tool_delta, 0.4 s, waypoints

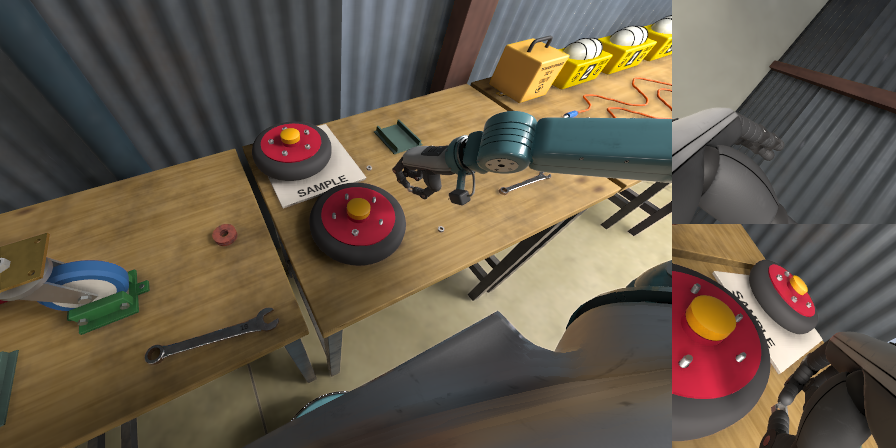R 161 441 414, -1 99 10, -69 -8 72, 2, tips 18 34 106, 19 57 108, 6 45 63. L -552 -97 72, -34 -2 94, 90 26 34, 96, tips 15 12 123, 21 -106 124, 4 -106 125. Base. Head -25 54. Camera 534, 0 81 59, 100 0 0

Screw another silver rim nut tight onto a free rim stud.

R535544510508508472498t500506497i501493496m500500501 L500500500
